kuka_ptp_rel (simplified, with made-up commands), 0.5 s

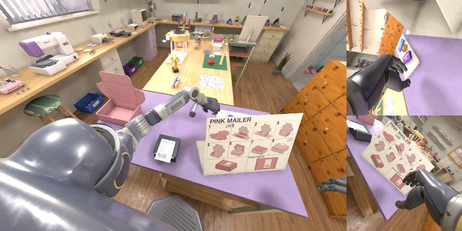R joints 102 74 -76 107 111 -74 -47, 378 -341 1011, 12 13 -98, 65 73 18, 60, tips 15 9 125, 21 84 126, 4 84 125, -13 85 121, -28 87 109. L joints 29 54 -56 68 65 -58 -67, 655 114 897, 47 5 -88, -23 97 -7, 26, tips 15 -27 124, 21 -68 125, 4 -68 125, -13 -68 121, -28 -71 110. Torso joints 570. Base. Head 32 48. Camera 100 41 1430, 56 36 -74, 53 -85 0

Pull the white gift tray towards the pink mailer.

R: PTP_REL {A1 0.10, A2 0.01, A3 0.03, A4 0.14, A5 0.01, A6 0.00, A7 0.05}
L: PTP_REL {A1 -9.34, A2 1.91, A3 1.54, A4 -12.19, A5 0.64, A6 8.36, A7 -4.18}
L: GRIP(25.7)
L: SET_thumb({thumb_x 0.1, thumb_y 2.4, thumb_z 0.0})
L: SET_index({index_x -0.3, index_y 0.5, index_z 0.0})
L: SET_middle({middle_x -0.2, middle_y 2.1, middle_z 0.0})
